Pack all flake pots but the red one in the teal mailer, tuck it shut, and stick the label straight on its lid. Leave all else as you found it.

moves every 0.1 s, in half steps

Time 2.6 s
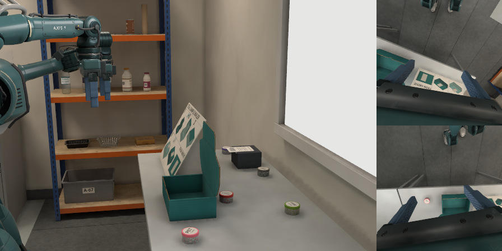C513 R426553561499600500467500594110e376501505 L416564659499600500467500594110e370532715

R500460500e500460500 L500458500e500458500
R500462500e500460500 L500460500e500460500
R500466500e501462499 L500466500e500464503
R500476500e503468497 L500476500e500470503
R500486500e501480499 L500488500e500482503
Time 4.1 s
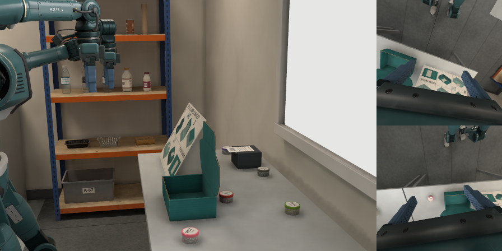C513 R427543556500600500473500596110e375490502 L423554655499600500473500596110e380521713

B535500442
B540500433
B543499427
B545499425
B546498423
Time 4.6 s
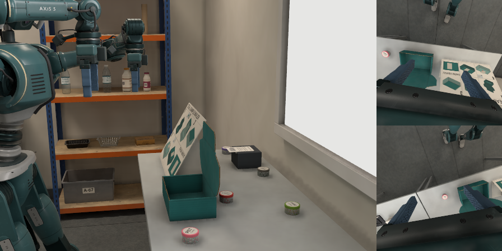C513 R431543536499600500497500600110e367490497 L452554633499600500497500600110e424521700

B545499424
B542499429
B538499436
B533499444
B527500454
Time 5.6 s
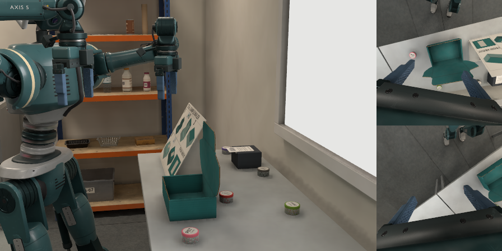C513 R428543509499600500530500596110e355490492 L479554594499600501529500596110e475521666

B502501496
B503501494
B504500493
B505500492
B506500490
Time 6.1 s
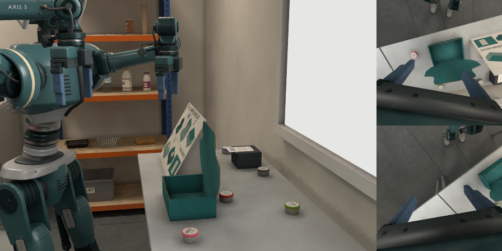C513 R428543507499600500532500595110e354490492 L480554592499600500531500595110e477521664

B507500488
B508500487
B508500487
B509501486
B509501485
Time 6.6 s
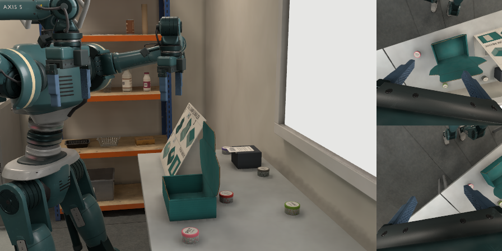C513 R427543503499600500536500593110e353490492 L483554585499600501536500593110e483521657

B510500484
B510500483
B510500483
B510500483
B510500482
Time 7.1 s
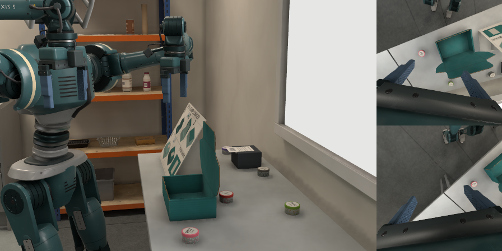C513 R425543498499600500542500591110e350490492 L486554577499600501541500591110e491521649

B511501482
B511501482
B511500482
B510500482
B510500483
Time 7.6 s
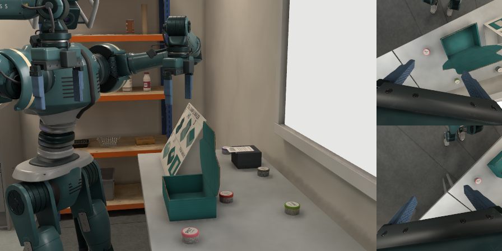C513 R422543493499600500548500588110e348490492 L489554567499600501548500588110e499521639

R500500500 B510500484
B510500484
B509500485
B508500486
B507501487
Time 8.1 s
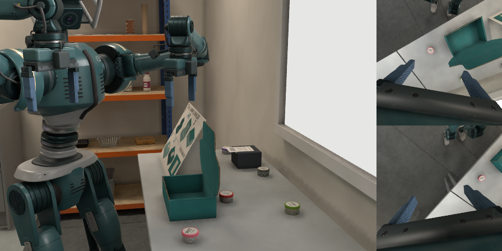C513 R420543489499600500553500585110e345490492 L491554559499600501552500585110e505521630

B507501488
B507500490
B506500491
B504500492
B503500493
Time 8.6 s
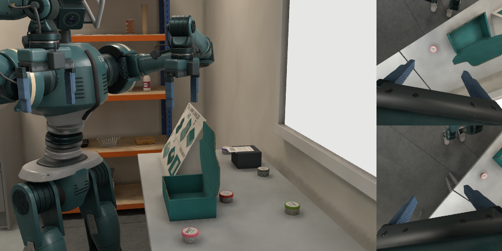C513 R419543486499600500556500583110e344490492 L492554553499600501556500583110e508521624

B503500495
B502500497
hold
hold
hold
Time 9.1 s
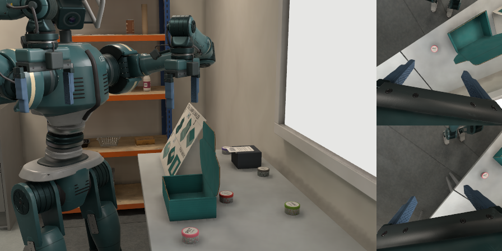C513 R418543486499600500557500582110e344490492 L492554552499600501557500583110e509521622

hold
hold
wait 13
L508500515500498500475e503490520
L517502532499496499500e506476541
L529502557500492497500e508470570
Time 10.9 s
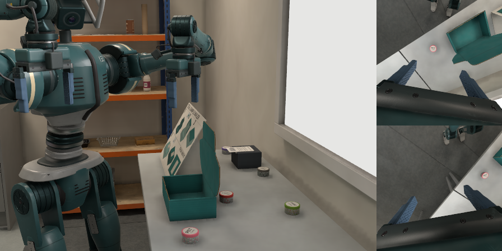C513 R418543486499600500557500582110e344490492 L494554555500600500555500583097e510519627

L542504578500488497500e510482589
L548506589498486496500e509498596
L550508596500486494500
L551508597500486494500
L551508597501486496500
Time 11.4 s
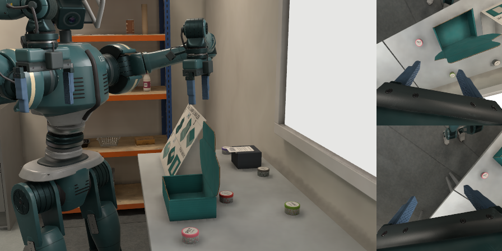C513 R418543486499600500557500582110e343490492 L505556576504600500546498589085e511518652

L551510597501486496500
L554510597501484496500
L553510596498486496500
L551512595498486496500
L553514596501486496500
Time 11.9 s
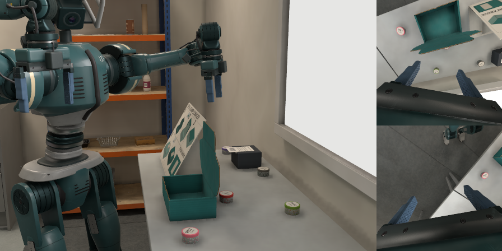C513 R418543486500600500557500582110e343490492 L520559604508600499532498595085e505525677

L554516595501486496500
L554518595500486494500
L555518596500484494500
L554520595500484494500
L554524595500486494500
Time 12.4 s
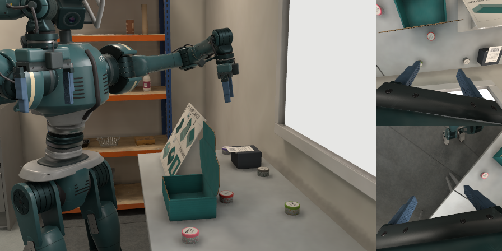C513 R418543486500600500557500582110e343490492 L535563630512599500519497598085e495530694

L554528592500486494500
L555530590501484496500
L555534587501484496500
L555540585500486494500
L555550582500486494500
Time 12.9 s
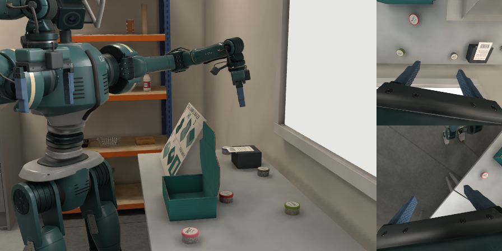C513 R418543486499600500557500582110e343490492 L549572653516599502506497600085e486534703

L555560576500486494500
L552568568500486494500
L549574559500486494500
L544582555500486494500
L541586550500486494500
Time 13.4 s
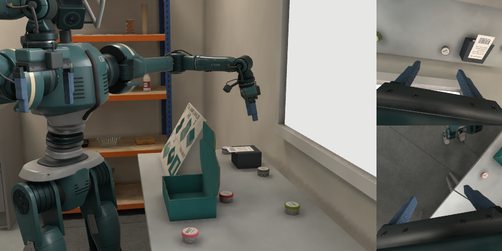C513 R418543486500600500557500582110e343490492 L562589670520598504494498600085e484535704

L537590543498486493500
L532596536498486493500
L529602530500484494500
L525602526500484494500
L522600521500486494500e530516471
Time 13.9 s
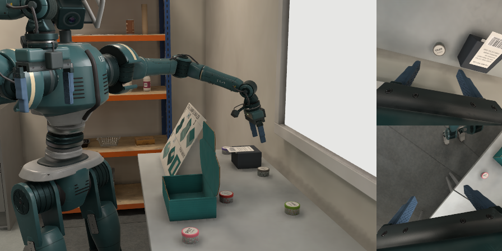C513 R418543486499600500557500582110e343490492 L571617682524597507479499598085e489539700

L516592515500488494500
L513570507498490496500
L506548505499494499500
L504524501
hold
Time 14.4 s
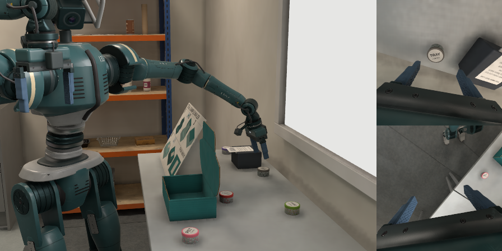C513 R418543486499600500557500582110e343490492 L574633685526596508471500596085e495543694

hold
hold
L501508499
L504518496
L508532491
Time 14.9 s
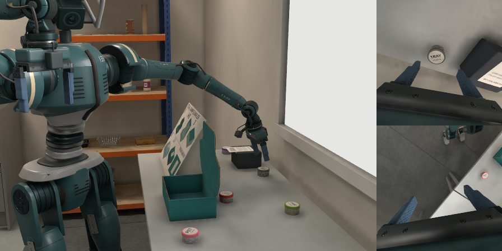C513 R418543486499600500557500582110e344490492 L574636684526596508471500596085e496544692

L511544491
L510552493
L508550494
L506546497
L504536498
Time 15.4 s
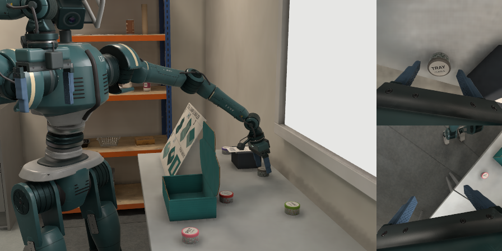C513 R418543486499600500557500582110e344490492 L576649682526596508471500596085e500552684

L501526499
L501516499
hold
L500502500
hold
L500500500501500499460
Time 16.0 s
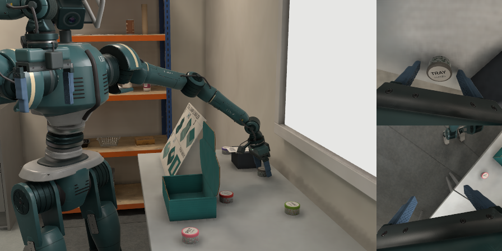C513 R418543486499600500557500582110e344490492 L577652682526596508471500596085e501555681

L500500500501500499460
L500500500500500500461
hold
hold
hold
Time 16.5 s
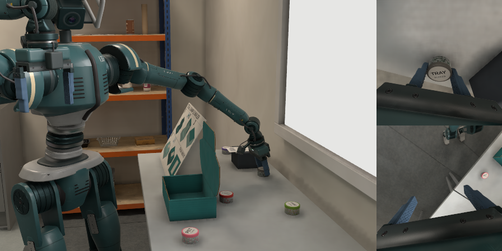C513 R418543486499600500557500582110e344490492 L577652682526596508472500596050e501555682

hold
hold
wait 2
L497484500
L496466502
L492438500
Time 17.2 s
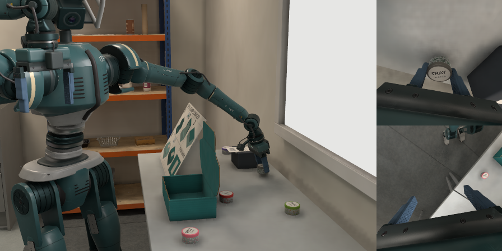C513 R418543486499600500557500582110e344490492 L576648682526596508472500596050e500552684

L489416498499502499500
L487400496500504500500
L484396496499504501500
L483396492
L481394491500504500500
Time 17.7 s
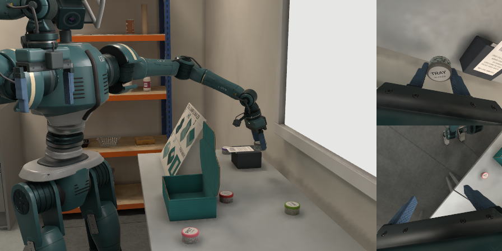C513 R418543486499600500557500582110e344490492 L572620681527596507474500597050e491540698

L480396486
L477396484499504501500
L474400478
L471402473500502500500
L466408466501504501500
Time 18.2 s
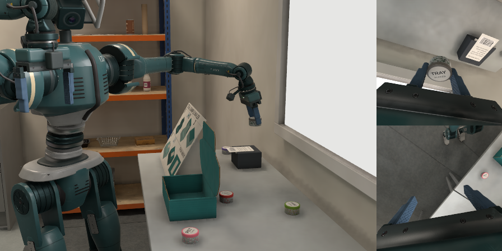C513 R418543486499600500557500582110e344490492 L565593676527596506477500597050e483535706

L460414457
L453422448499504501500
L447434437
L441446428499502501500
L438458423499504501500
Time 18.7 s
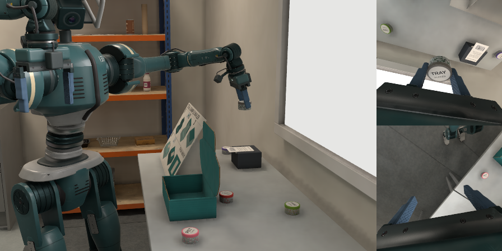C513 R418543486499600500557500582110e344490492 L553575662527596506480500598050e480534707

L435468417
L434476416500504500500
L432482414
L432486414500504503500
Re500500500 L436492416e534490469
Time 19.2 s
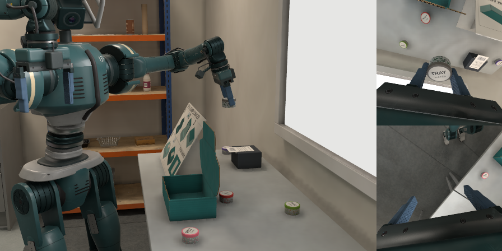C513 R418543486499600500557500582110e344490492 L534569639528596505483500599050e486534703

L441496423499504501500
L454496441
L470500461
L485500481
hold
